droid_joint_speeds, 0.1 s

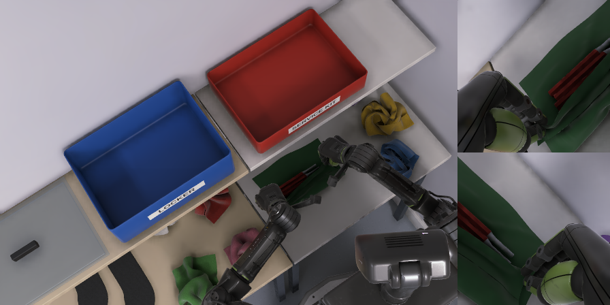R joints 12 20 -17 115 14 -82 15, 466 -179 43, 0 -1 -100, 99 16 0, 0, tips 14 43 123, 22 53 126, 3 52 126, -12 53 122, -28 55 109. L joints 45 25 -70 110 18 -84 63, 449 33 43, 0 1 -100, -99 17 1, 0, tips 14 -40 125, 23 -49 125, 5 -47 125, -12 -47 122, -27 -49 109. Torso joints 428. Base. Camera -57 321 1932, 36 -13 -92, -55 -83 -10

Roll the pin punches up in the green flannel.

[-0.03, -0.01, -0.01, 0.00, -0.02, 0.03, 0.01, 0.70, 0.001, -0.049, -0.008, 0.001, 0.048, -0.007, 0.000, 0.069, -0.009, 0.000, 0.056, 0.002, -0.002, 0.046, -0.008, 0.00, 0.00, 0.00, 0.00, 0.00, 0.00, 0.00, 1.00, 0.000, 0.000, 0.000, 0.000, 0.000, 0.000, 0.000, 0.000, 0.000, 0.000, 0.000, 0.000, 0.000, 0.000, 0.000, 0.000, 0.000, 0.000, 0.00]
